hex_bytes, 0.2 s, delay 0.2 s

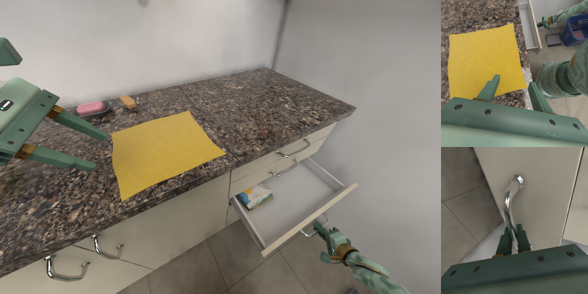R 429 719 198, -14 59 79, -28 -79 54, 12. L -238 198 188, 51 83 20, 16 14 -98, 60. Base. Head 0 46. Camera 743, 0 72 70, 100 0 0

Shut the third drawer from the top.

819853874800800800FFF80080080080080080073E800800800800800
